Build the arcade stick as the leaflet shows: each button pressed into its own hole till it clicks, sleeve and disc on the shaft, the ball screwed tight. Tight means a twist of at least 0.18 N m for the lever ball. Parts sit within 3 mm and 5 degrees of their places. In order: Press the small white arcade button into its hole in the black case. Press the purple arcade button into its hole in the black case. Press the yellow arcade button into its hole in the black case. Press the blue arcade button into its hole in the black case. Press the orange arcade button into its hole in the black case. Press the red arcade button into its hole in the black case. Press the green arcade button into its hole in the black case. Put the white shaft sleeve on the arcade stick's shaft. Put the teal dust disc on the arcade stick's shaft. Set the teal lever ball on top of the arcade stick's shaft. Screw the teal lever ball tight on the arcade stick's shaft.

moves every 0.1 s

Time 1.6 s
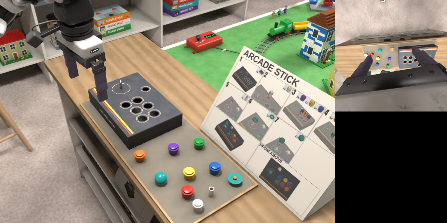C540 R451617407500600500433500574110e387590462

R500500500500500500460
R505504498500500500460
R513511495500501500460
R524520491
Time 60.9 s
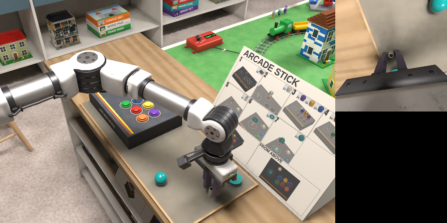C540 R524691389500600500445500583025e446624435

R500505500
hold
hold
R500500500500500500476
hold
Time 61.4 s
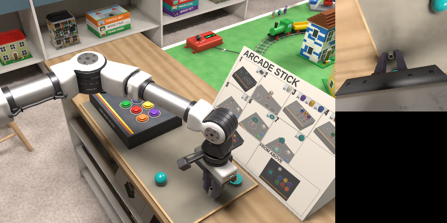C540 R524691389500600500445500583024e446625435

hold
hold
hold
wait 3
R500489500
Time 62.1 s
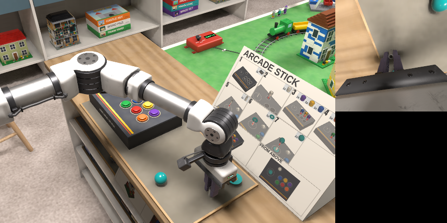C540 R524691389500600500445500583013e446625435

R499479501
R492474511e492490510
R484477523
R476480536
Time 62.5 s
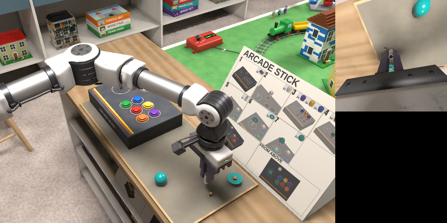C540 R520681395500600500444500583013e442621439

R472482542
R470484544
R470486545
R469487545
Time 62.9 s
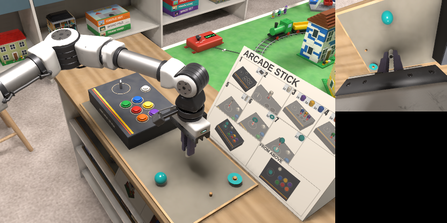C540 R508675414500600500444500583013e428617452

R469487545
R469488545
R469489546
R469490546
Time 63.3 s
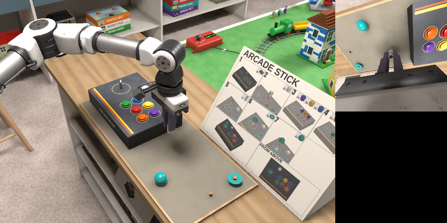C540 R496670432500600499444501583013e412615462

R469491546
R469491545
R469491545
R469492546
